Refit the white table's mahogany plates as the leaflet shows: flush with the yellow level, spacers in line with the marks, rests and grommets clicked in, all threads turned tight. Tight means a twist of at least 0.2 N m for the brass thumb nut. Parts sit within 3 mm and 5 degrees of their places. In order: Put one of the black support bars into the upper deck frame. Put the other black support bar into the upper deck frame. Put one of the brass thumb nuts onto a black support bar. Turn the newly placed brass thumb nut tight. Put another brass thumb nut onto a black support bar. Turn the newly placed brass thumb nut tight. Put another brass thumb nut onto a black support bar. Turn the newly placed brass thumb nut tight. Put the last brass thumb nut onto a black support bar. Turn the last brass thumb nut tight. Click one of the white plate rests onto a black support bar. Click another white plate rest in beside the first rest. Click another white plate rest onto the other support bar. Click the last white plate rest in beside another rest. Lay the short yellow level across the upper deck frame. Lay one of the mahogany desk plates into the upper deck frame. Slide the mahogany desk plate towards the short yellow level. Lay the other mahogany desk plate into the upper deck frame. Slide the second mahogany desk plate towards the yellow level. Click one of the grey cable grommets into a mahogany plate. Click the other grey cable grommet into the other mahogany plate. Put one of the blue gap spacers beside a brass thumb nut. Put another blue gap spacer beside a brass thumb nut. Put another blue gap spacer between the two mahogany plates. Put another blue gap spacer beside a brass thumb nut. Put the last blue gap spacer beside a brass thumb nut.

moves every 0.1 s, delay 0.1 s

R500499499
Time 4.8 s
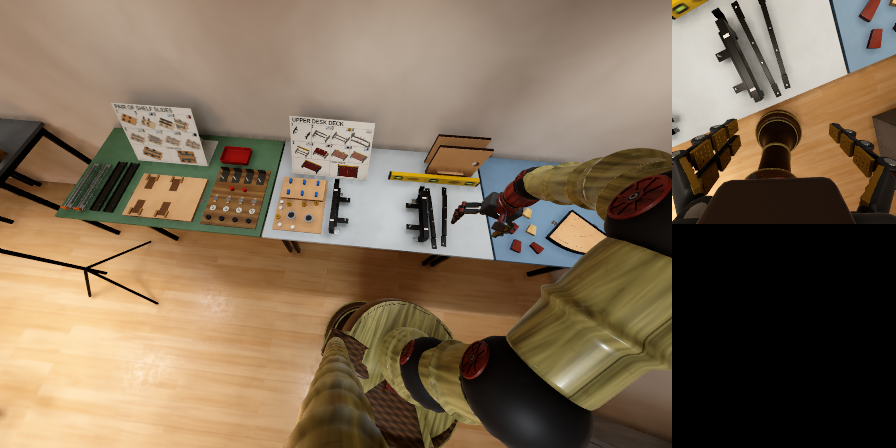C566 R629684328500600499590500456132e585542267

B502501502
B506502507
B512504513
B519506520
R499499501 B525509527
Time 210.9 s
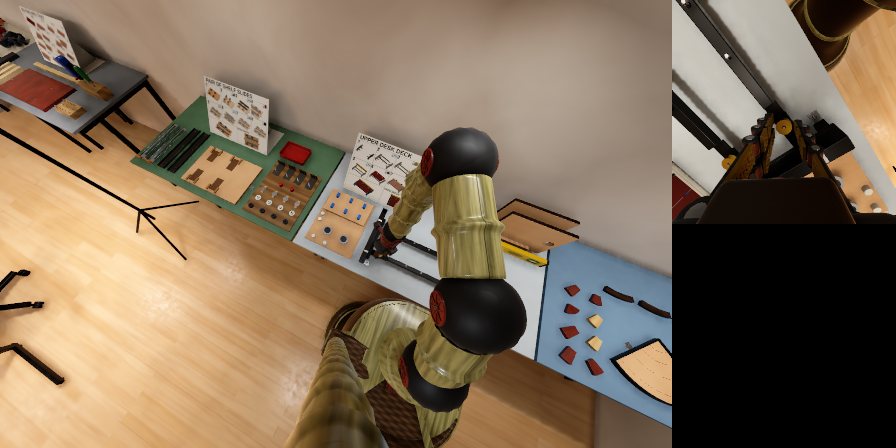C566 R556745320500600500414500450032e556572308

R500480498500496500500
R497473499500487500500
R492473499500478500500
R480479502500469500500e483482502
R467487505500462500500
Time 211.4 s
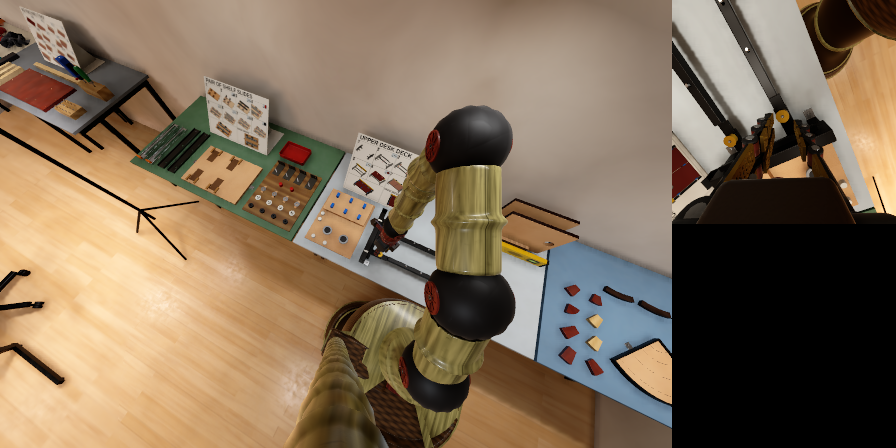C566 R554734321500600500426500432032e555562308

R455493509499455500500e462498502
R447498510499450500500
R437497513499440500500
R424493516500427499500
R415496518500420498500
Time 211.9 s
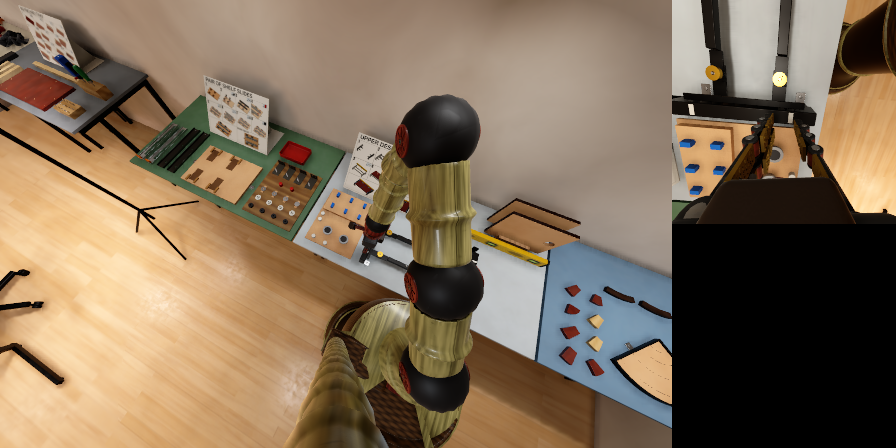C566 R536732325498600500476500403032e542559309

R413497520501420498500
R427498519501436499500
R445501513500449501500
R455503512500454501500
R464508508500460501500
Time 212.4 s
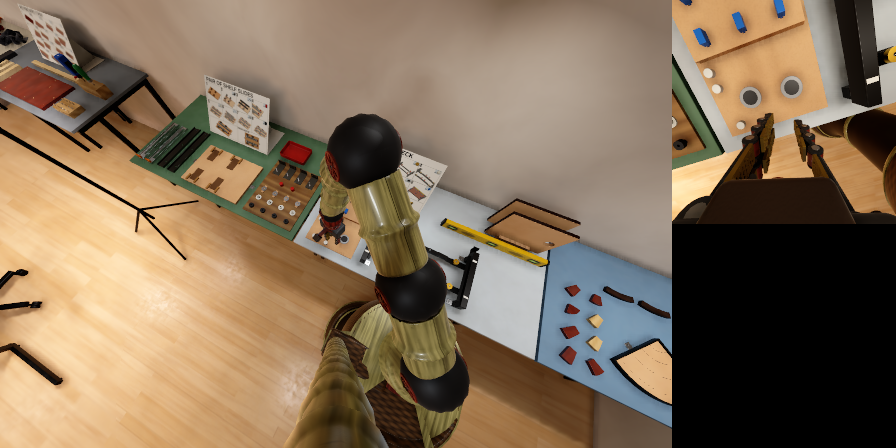C566 R501732334501600500580499439032e518563304

R476516505500467501500
R487522502500473501500
R495522500500480501500
R499517499500487501500
R501508498501493501500
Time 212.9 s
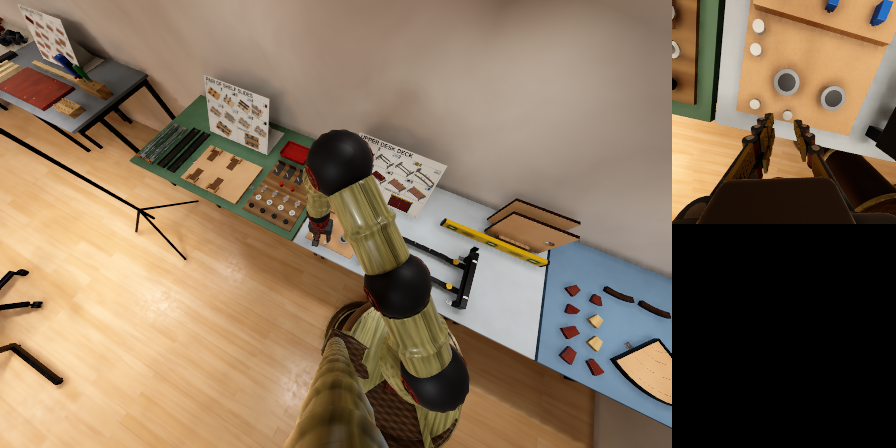C566 R492742336501600500599499485032e509572307

R501501499
hold
hold
hold
hold
R501498500
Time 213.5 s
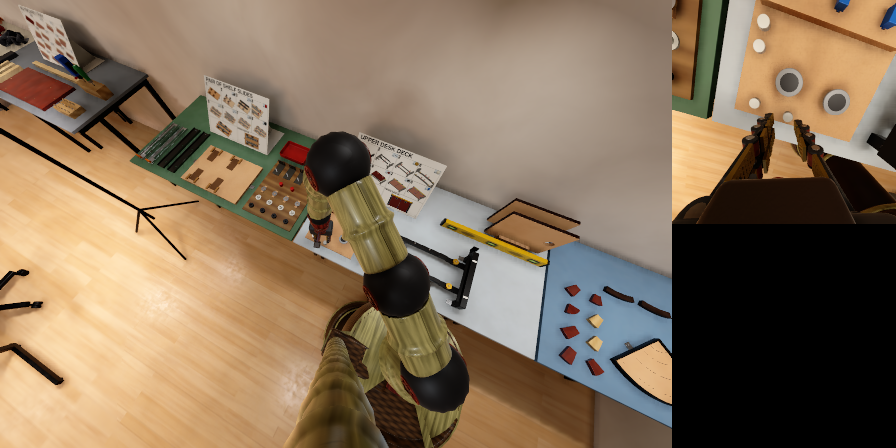C566 R492744337500600501599500489032e508574308

hold
hold
R500498499
hold
hold
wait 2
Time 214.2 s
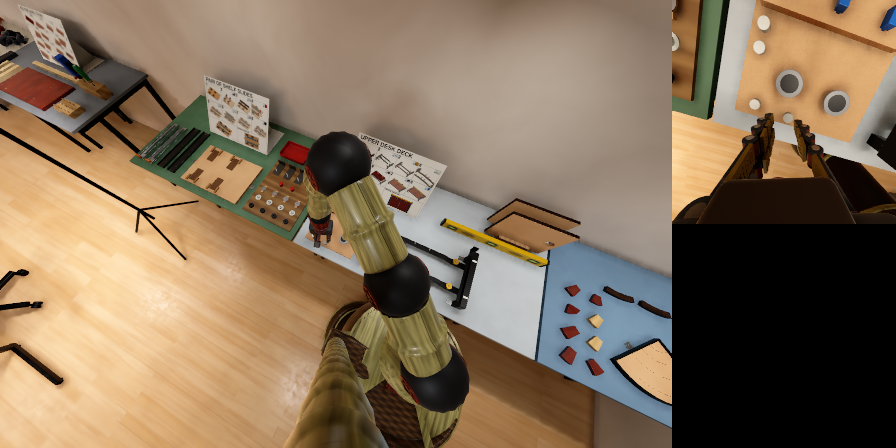C566 R492744337500600501599500489032e508574308

hold
R503504499
R505511500
R505516499
R504517499
R502515499500500500500
R501512499
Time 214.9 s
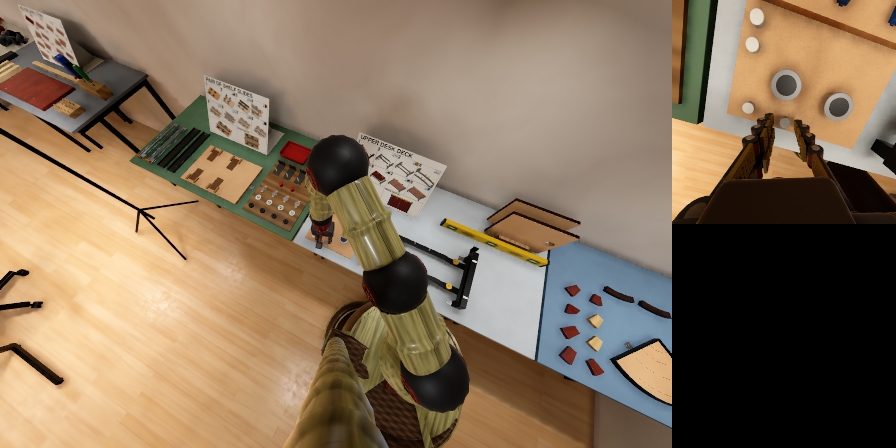C566 R493750337500600500599500489032e508579311

R500505498
hold
hold
R501498499500500500468
hold
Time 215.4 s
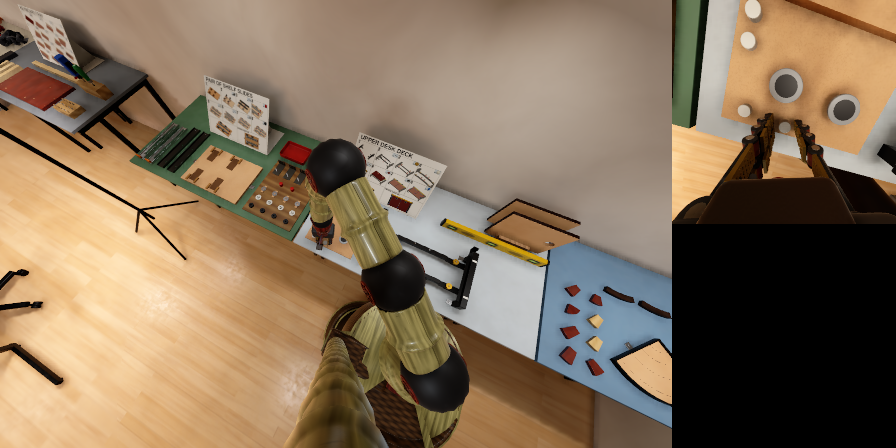C566 R493753337500600500599500489032e507582312

hold
hold
hold
hold
hold
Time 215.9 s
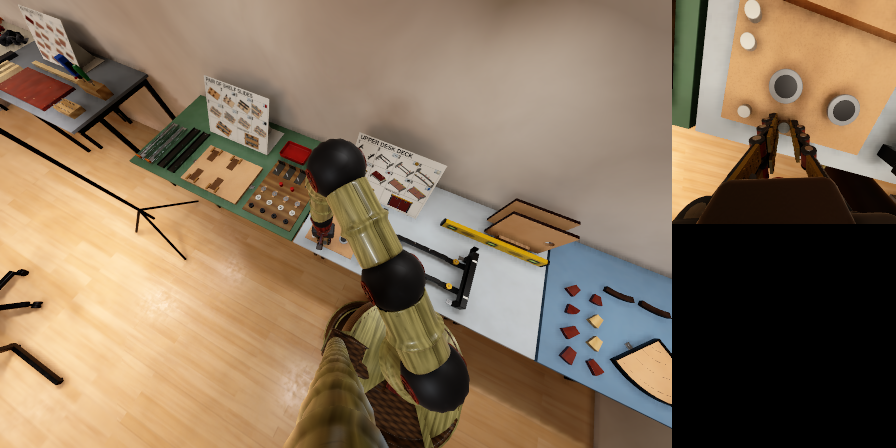C566 R493753337500600500599500489019e507583312

hold
hold
hold
hold
hold
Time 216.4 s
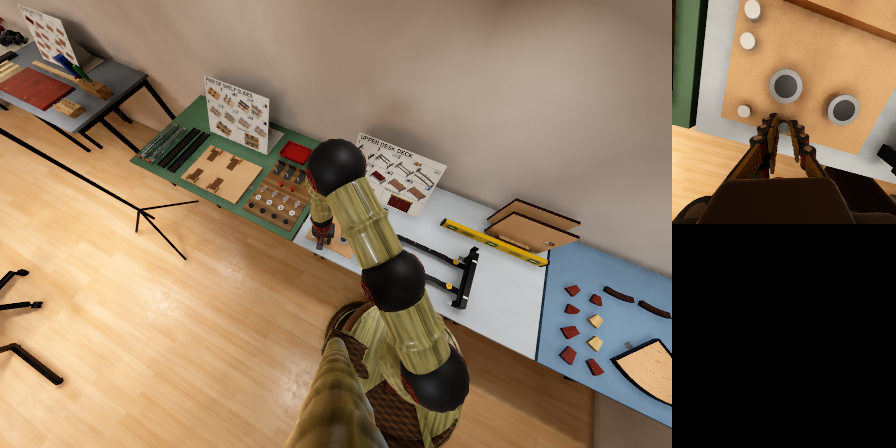C566 R493753337500600500599500489018e507582312

R500489498
R500477498500501500500
R501463499500502500500
R506455498500503500500
R525456497500504500500
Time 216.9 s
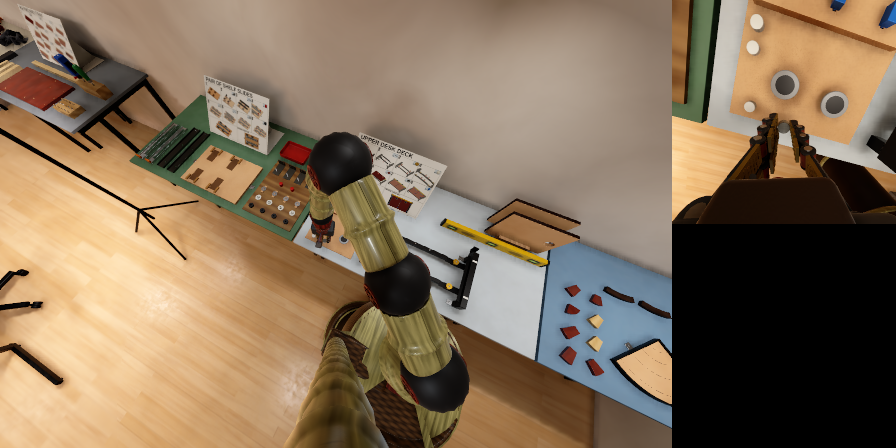C566 R494743337500600500599500487018e509576309

R547464496500505500500
R565479495499506500500
R571489495499506500500
R572497494500505499500
R572498493500505499500
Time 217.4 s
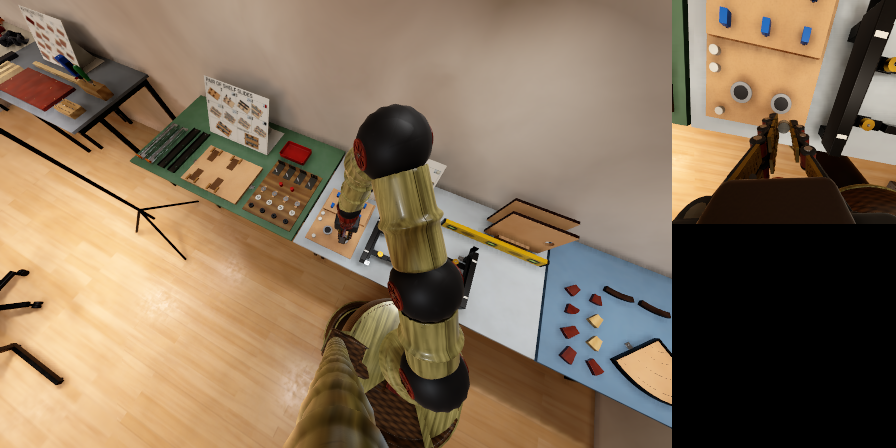C566 R516731336499600500598501479018e527561307

R572499492500505498500
R572498493500505499500
R573499493500505499500
R574499494500505499500
R574499493500504499500
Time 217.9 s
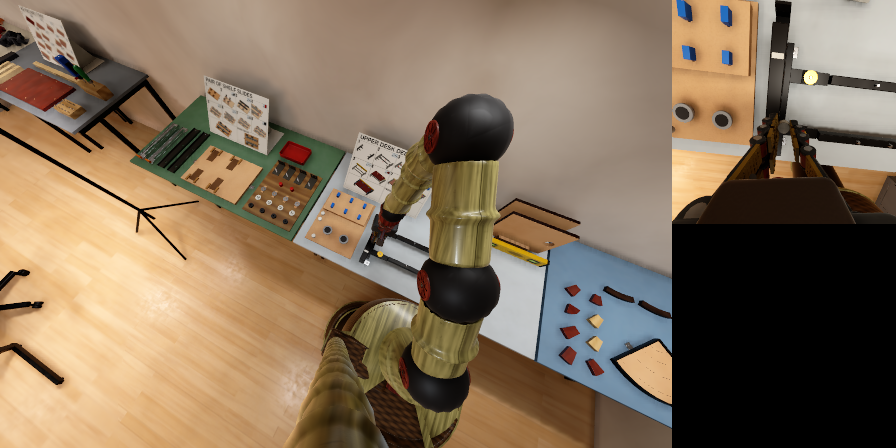C566 R556731333499600500595501469018e553559309

R573499493500504499500
R573499493500505499500
R572500493500505498500
R571500493500505498500
R568501494500505499500
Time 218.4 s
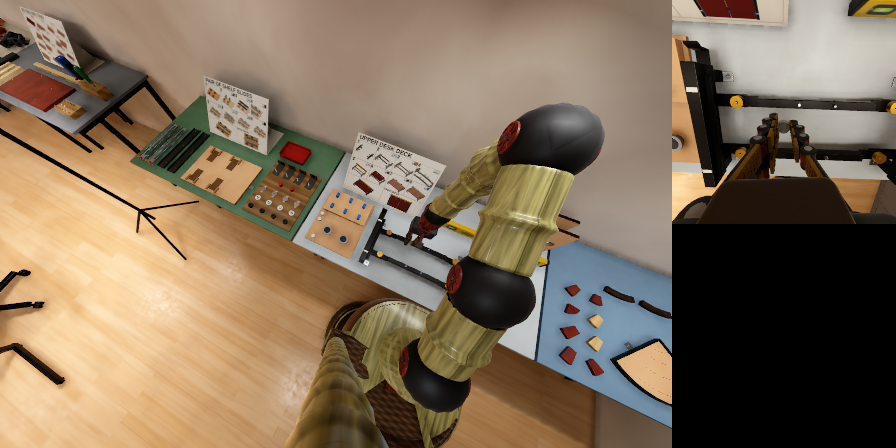C566 R591731330499600500593501462018e581560306

R560504495500504499500
R547508495500503499500
R527513497500502499500
R510515499500502499500
R501512499
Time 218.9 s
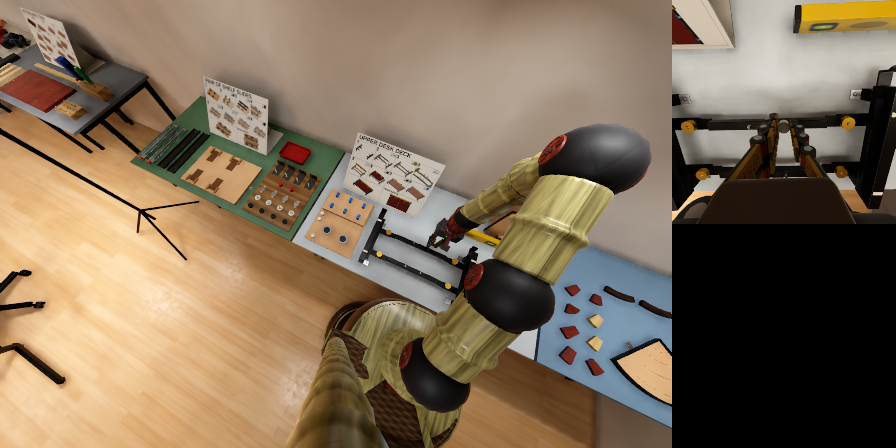C566 R613735329499600500590501457018e598565302

hold
hold
hold
hold
hold
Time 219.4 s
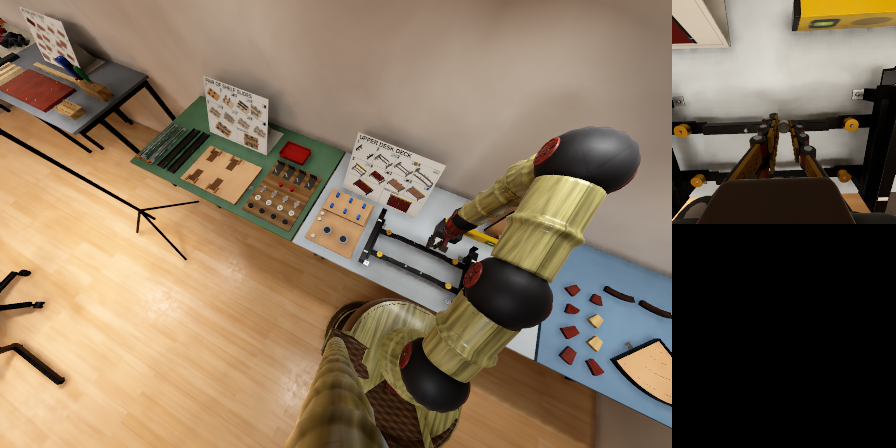C566 R614738329500600500590500456018e600567303

hold
hold
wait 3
R497500494
R494503489
R495506490
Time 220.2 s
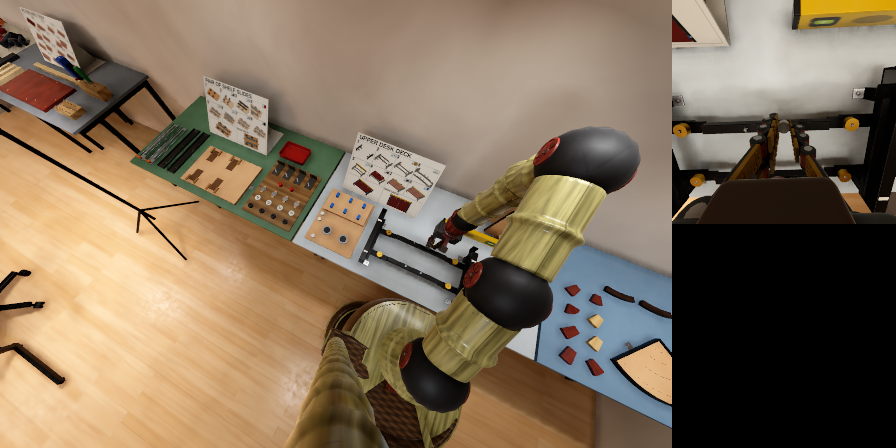C566 R613738327500600500590500456018e599567303

R498507495
R500505499
hold
hold
hold
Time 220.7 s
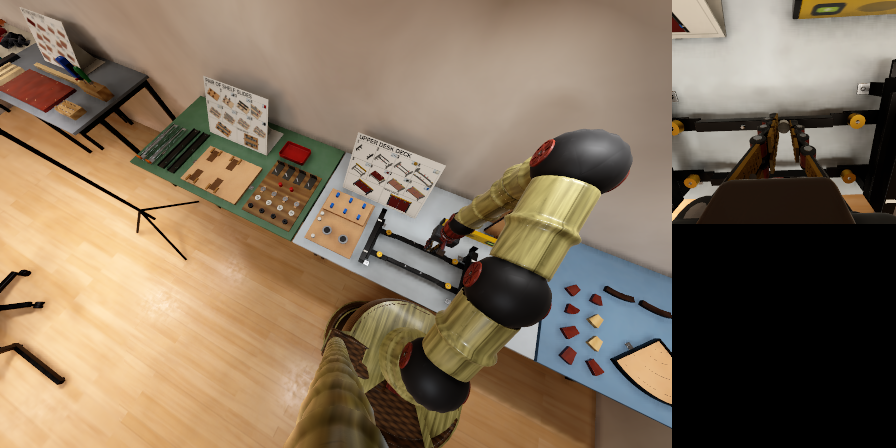C566 R612741326500600500590500456018e600570305

R500503499
R500508499
R500507499
hold
hold
R499500499
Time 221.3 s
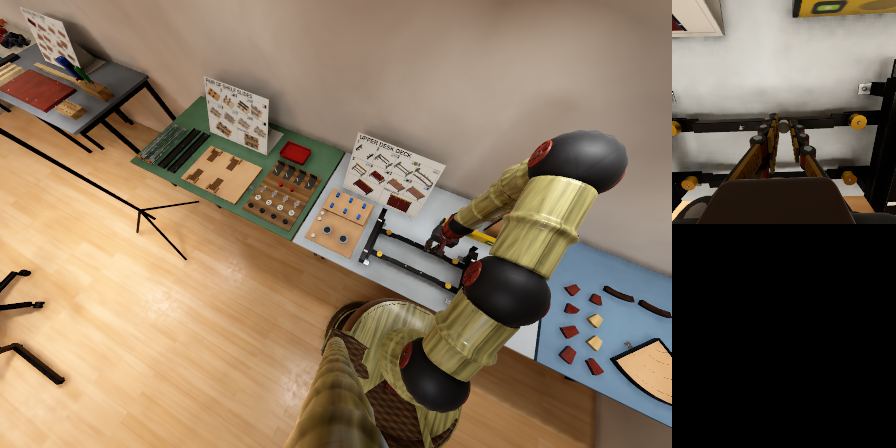C566 R612742327500600500590500456018e601571306

R499496499
R499495499
hold
hold
R499495499501500500514
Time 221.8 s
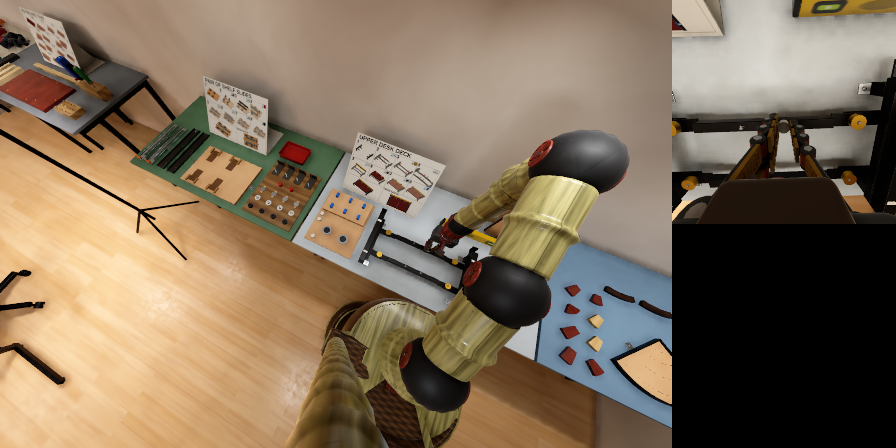C566 R612742325500600500590500456018e600570305

hold
R499495499500500500500
hold
R500497500
hold
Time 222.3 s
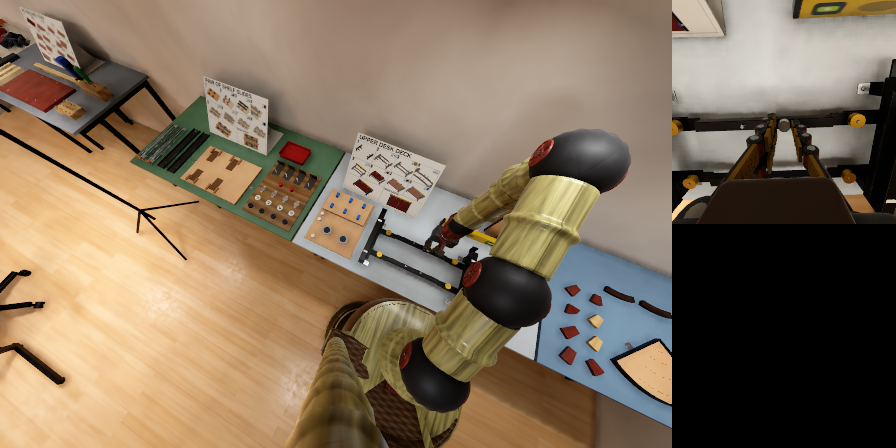C566 R612741326500600500590500456028e600569305

hold
hold
hold
hold
hold
R500489499
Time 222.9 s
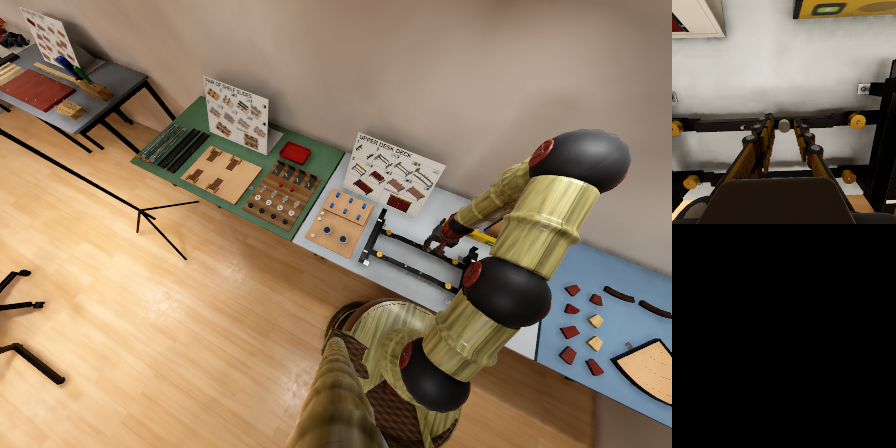C566 R612741326500600500590500456032e600570305

R498480499500498500500
R487475501500495500500
R471478502500492500500
R453485506500489500500
R440492509500487500500
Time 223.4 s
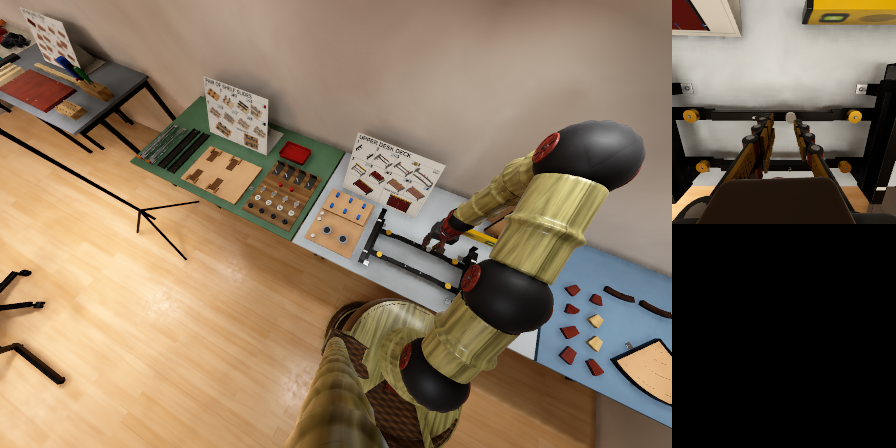C566 R606733327500600500592500462032e593562302

R433497510500487500500
R431499510500487501500
R431499508500487501500
R431498508500487501500
R431498509500487501500
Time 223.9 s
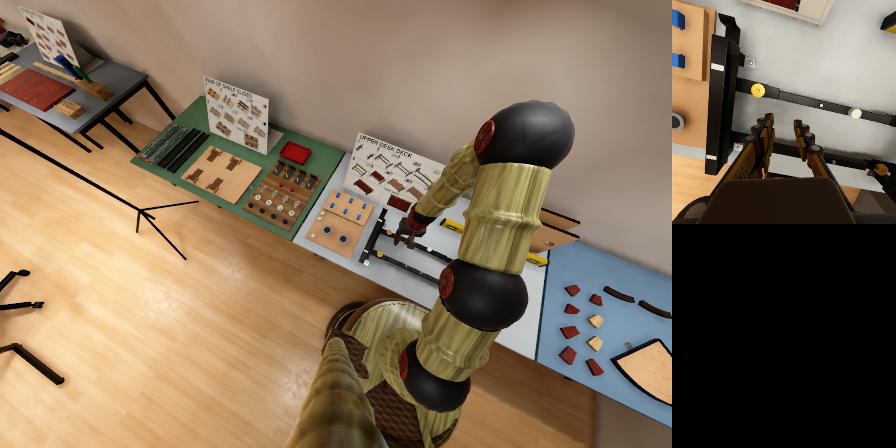C566 R575731332501600500599499484032e570560307

R431499509500487501500
R431500509500487501500
R431499509500487501500
R431499509500487502500
R431499509500487502500
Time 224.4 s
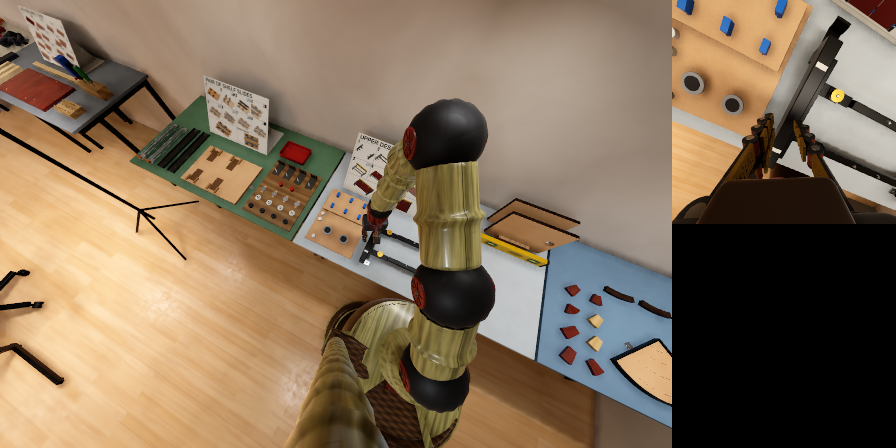C566 R540731337502600500600498507032e543561309

R431499509500487502500
R431498510500487501500
R431498509500487501500
R431499510500487501500
R433503509500486502500
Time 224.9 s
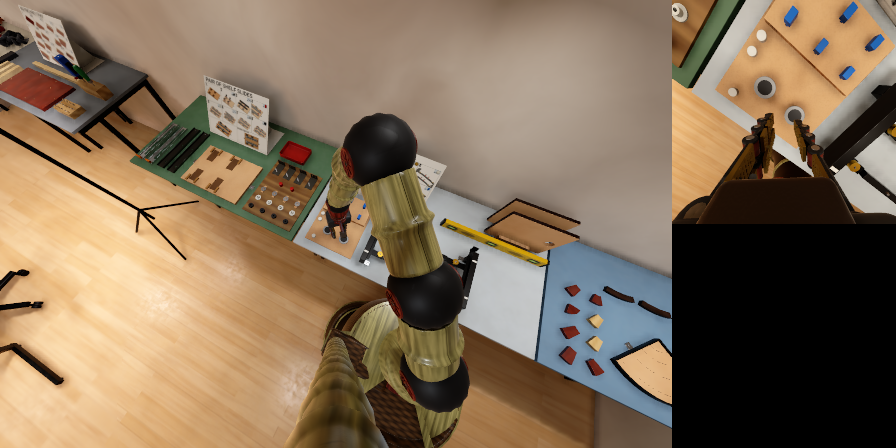C566 R505731342501600500596499529032e521564305

R438507508500486502500
R453516506500488501500
R470523504501490501500
R487524501500492501500
R497519500500495502500
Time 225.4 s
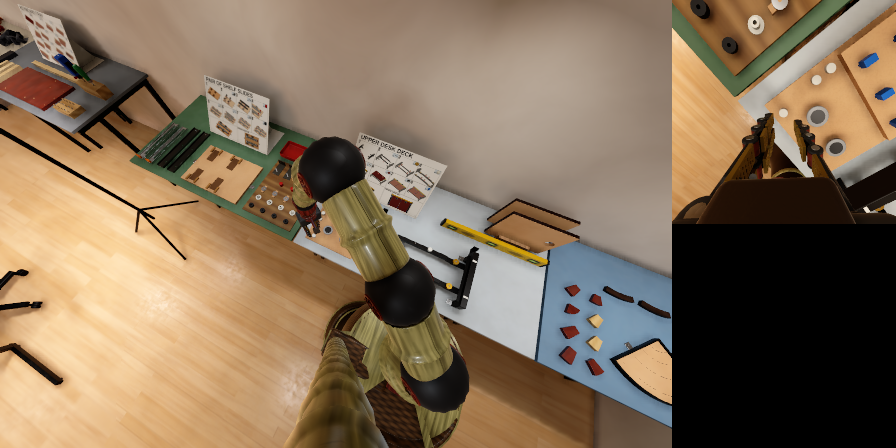C566 R479738346501600500587499550032e505575305

R501510500
hold
R500498499501500500500
hold
hold
